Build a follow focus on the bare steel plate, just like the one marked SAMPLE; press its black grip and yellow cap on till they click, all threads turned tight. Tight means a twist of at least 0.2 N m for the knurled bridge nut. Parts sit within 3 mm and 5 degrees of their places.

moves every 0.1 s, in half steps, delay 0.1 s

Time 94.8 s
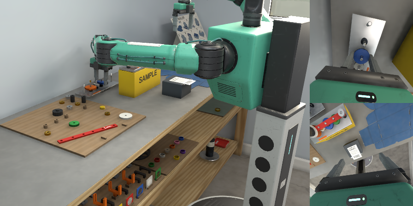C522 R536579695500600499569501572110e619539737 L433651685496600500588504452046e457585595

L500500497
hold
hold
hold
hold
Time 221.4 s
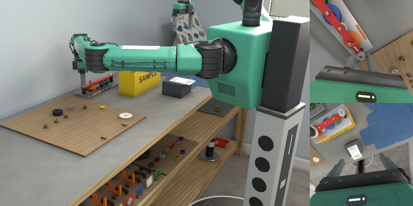C522 R536579695500600500569501572110e619537737 L416644656501600500525500403035e450584568

L502496499500456500500
L502498499500416500500
L502500499500398500500e500500510
L502498499500394500500
L503496500500394500500
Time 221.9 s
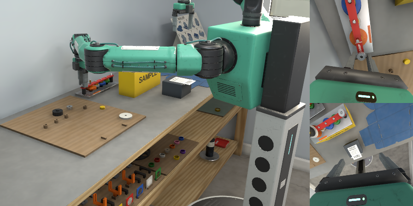C522 R536579695500600500569501572110e619537737 L416644656500600500571500429035e450584568

L504498499499394498500e502502509
L502498499499394498500
L502498499500394500500
L504498499500394500500e500500507
L504498499502396499500
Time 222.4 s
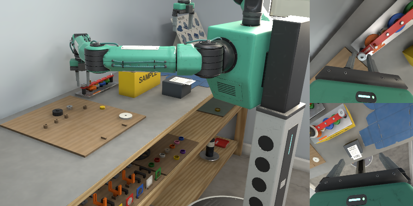C522 R536579695500600500570501572110e619537737 L416644656500600500597500523035e450584569

L502496499502396499500
L502496499500394500500e500500510
L502498499500394500500
L502498499500394500500
L502498499500394500500e502502506
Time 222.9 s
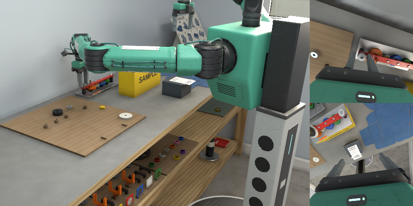C522 R536579695500600500569501572110e619537737 L416644656500600500532500595035e450584568

L503498500500394500500
L503498500502396499500e500498507
L503500498502396499500
L502494499500394500500
L502496499500398500500
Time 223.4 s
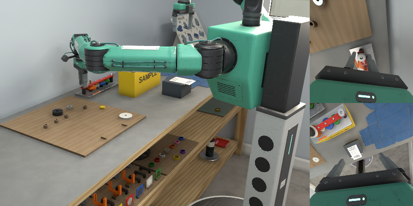C522 R536579695500600499570501572110e619537737 L416644656500600500437500577035e450584568

L503498500500418500500e502502506
L503498498500442500465
L502498499500470500500
hold
hold
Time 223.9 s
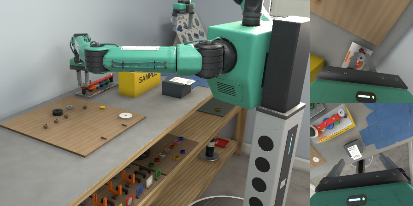C522 R536579695500600500569501572110e619537737 L417644656500600500402500522025e450585569

hold
hold
L502498499500546500500
L502498499500590500500e500494507
L503498500500604500500
L503498500500606500500
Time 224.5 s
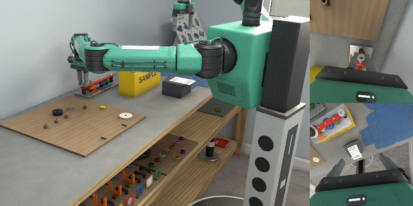C522 R536579695500600499570501572110e619537737 L416644656500600500421500561024e450584569

L503498500500606500500
L504498499501606502500e501500502
L503498498501606502500
L505498496500606500500
L505498496500604500500e500502507
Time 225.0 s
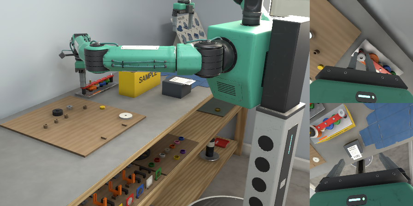C522 R536579695500600500570501572110e619536737 L416644656500600500510500599024e450584569

L505498496498606501500
L504500495498606501500e500498510
L504500495498606501500
L504500495498606501500
L502500493498604501500e500500507
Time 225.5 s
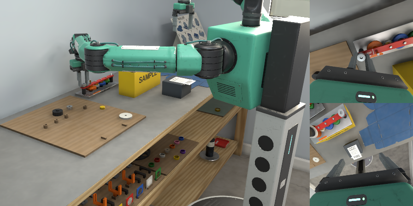C522 R536579695500600499570501572110e619537737 L416644657500600501590500544024e450584569

L502500493498604501500
L502500493498606501500
L500500493498606501500e500500510
L500500493498606501500
L500500493500604503500
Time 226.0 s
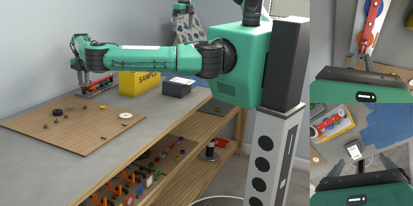C522 R536579695500600499570501572110e619537737 L417644657501600500585500447024e450584569

L498500494500600503500e501496504
L498498494500582503500
L498498494500558503510
L496498495500530503500
hold
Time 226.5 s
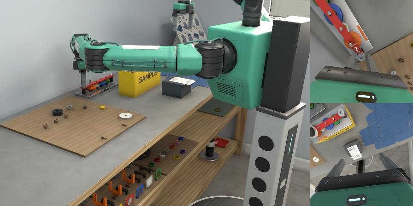C522 R536579695500600499569501572110e619537737 L417644656500600500526500403034e450583569

L502498499
L503498500500492500500
L503498500500456500500
L503496500500416500500
L503496498500398500500e500500507
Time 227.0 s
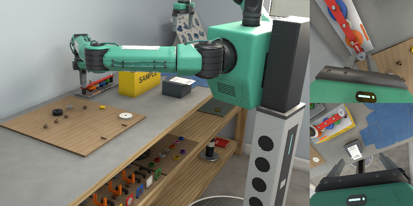C522 R536579695500600500569501572110e619537737 L416644656500600500547500412034e450584569

L503498498500394500500
L502498499500394500500
L502498499500394497500e502500506
L502498499502394499500
L502498499500394500500
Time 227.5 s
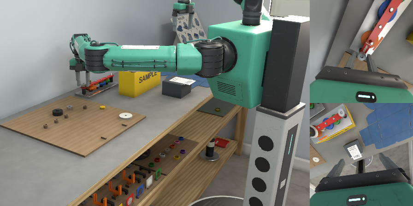C522 R536579695500600500569501572110e619536737 L416644656500600500600500493034e450584569

L504500499499394498500e502502506
L503498500500394500500
L503496500500396500500
L502496499502396499500e501500504
L503498498502394499500
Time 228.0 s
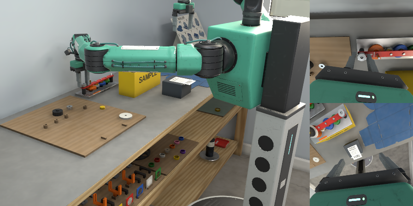C522 R536579695500600500570501572110e619537737 L416644656500600500559500581034e450584569

L503498498500394500500
L502498499499394498500e502502509
L503498500500394500500
L503496500500394500500
L502498499502396499500e501500504
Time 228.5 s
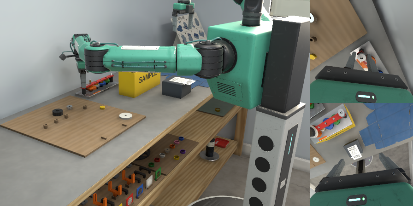C522 R536579695500600500569501572110e619537737 L417644656500600500462500593034e450584569

L502498499502396499500
L503496498500398500500
L503498500500418500500
L503498500500442500465
L502498499500470500500
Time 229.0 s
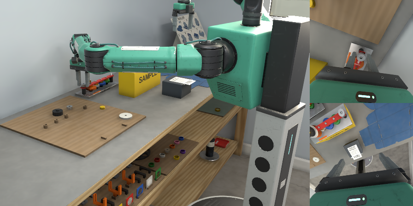C522 R536579695500600500569501572110e619537737 L416644656500600500404500530033e450585568

hold
hold
L502498499500508500500e500494510
L502498499500544500500e500494510
L502498499500584500500
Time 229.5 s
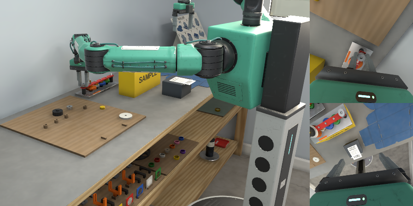C522 R536579695500600500569501572110e619537737 L417644656500600500404500528024e450585569

L502498499501602502500
L502498499501606502500e501498504
L503498498500606503500
L503498498500606503500
L503498498500606500500
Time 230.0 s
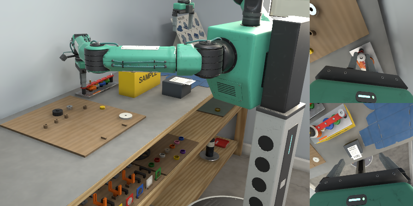C522 R536579695500600500569501572110e619537737 L416644656500600500470500595024e450584569

L503498498500606500500e500498510
L503498498500606500500
L502498496500606500500
L504498495498606501500e500500507
L504498495500604503500
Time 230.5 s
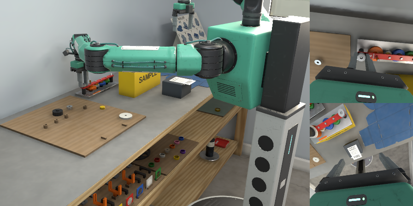C522 R536579695500600499570501572110e619537737 L416644656500600500565500576024e450584569

L504498495498604501500
L502498493498606501500e500496510
L501498494498606501500
L501498494498606501500
L501498494498606501500
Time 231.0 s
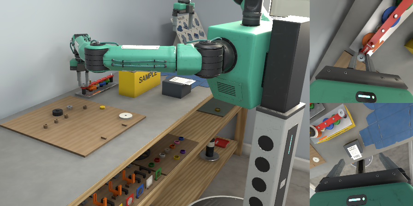C522 R536579695500600500569501572110e619537737 L417644657500600500599500485024e450584569

L501498494500606503500e501500504
L501498494500604503500
L498498494500600503500
L499498496500582503500e501498504
L499498496500558503510
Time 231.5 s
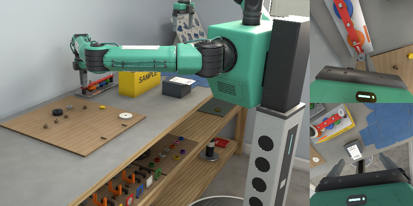C522 R536579695500600499569501572110e619536737 L417645656500600500543500410024e450584569

L499498496500530500500
hold
hold
hold
hold
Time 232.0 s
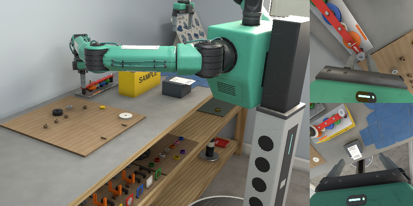C522 R536579695500600500569501572110e619537737 L416645656501600500525500403034e450584569

hold
hold
L502498499500456500500
L502498499500410500500
L502498499500396500500e500500507
L502496499500396500500
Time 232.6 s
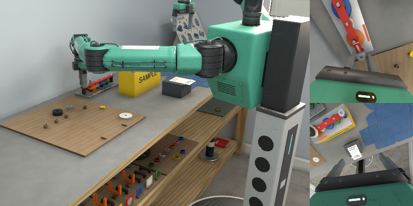C522 R536579695500600500569501572110e619537737 L416645656500600500556500417034e450584569

L503496500500394500500
L504498499500394500500e500500510
L503498498499394498500
L502496499500394500500
L503498500500394500500e502504506
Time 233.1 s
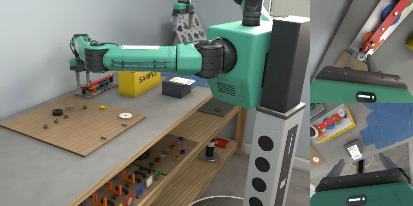C522 R536579695500600500569501572110e619537737 L416644656500600500600500503034e450584569

L502498499502396499500
L502498499502396499500e501500504
L503498498500394500500
L503496500500394500500
L503498500500394500500e502500506
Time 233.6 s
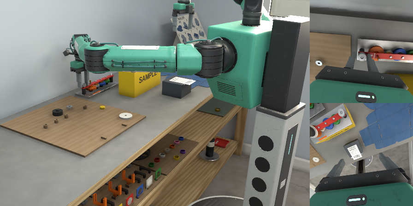C522 R536579695500600500570501572110e619537737 L416644656500600500550500586034e450584568

L502498499500394500500
L502496499502394499500
L503498498502394499500e499500508
L502498499500396500500
L503496500500396500500
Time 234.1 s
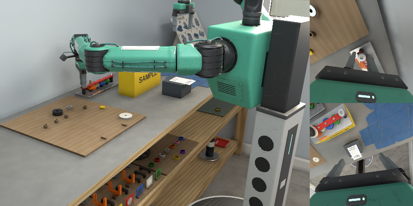C522 R536579695500600500570501572110e619537737 L416645656500600500453500588034e450584568

L503496500502398499500
L503498498502418499500e501500504
L502498499500442500465
L502500499500470500500
hold
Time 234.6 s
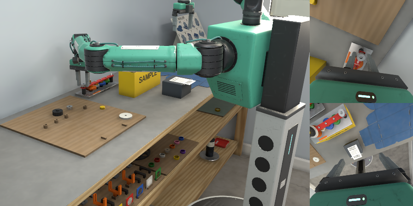C522 R536579695500600500569500572110e619536737 L416644656500600500403500525033e450584568

hold
L502498499500508500500
L502498499498546501500
L502498499500586503500
L502500499501602502500e499496508
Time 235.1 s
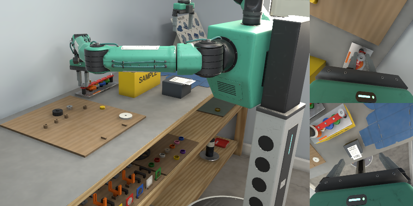C522 R536579695500600500570501572110e619536737 L416644656500600500407500536025e450585569

L502500499500604500500
L503500498500606500500
L503498498501606502500
L503500498501606502500e501498504
L503500498498606501500
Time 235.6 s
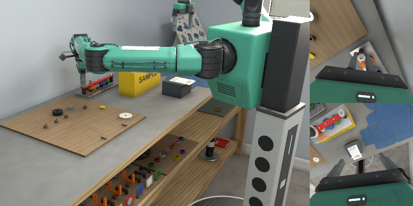C522 R536579695500600499570501572110e619537737 L416644656500600500479500598025e450585569

L503500498498606501500
L505500496500606500500
L504500495500606500500e501500502
L504500495498606501500
L504500495498604501500
